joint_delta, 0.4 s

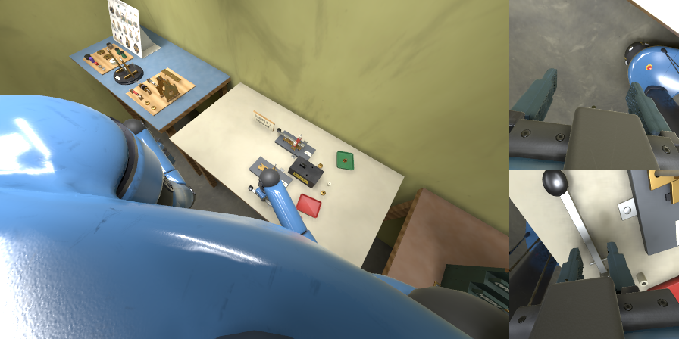R joints -48 3 97 0 -100 -12, 332 64 51, 0 0 -100, 87 -49 0, 35. L joints 60 15 95 0 -110 -60, 300 596 123, 0 0 -100, 0 -100 0, 94. Torso joints 801. Base. Camera 87 23 855, 40 16 -90, 38 -93 0

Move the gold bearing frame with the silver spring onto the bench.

R529541502500457647500 B500500500
